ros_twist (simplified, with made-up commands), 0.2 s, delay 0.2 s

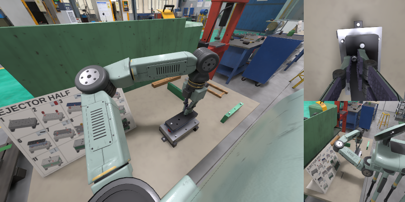R 408 -389 130, 0 0 -100, -100 9 0, 9. Base. Camera 224 -48 504, 61 -42 -67, -57 -82 0

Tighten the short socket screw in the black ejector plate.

twist: {linear: {x: 0.009, y: -0.008, z: 0.000}, angular: {x: 0.00, y: 0.00, z: -2.14}}
gripper: {position: 0.006}
cmd_vel: {linear: {x: 0.000, y: 0.000}, angular: {z: 0.00}}
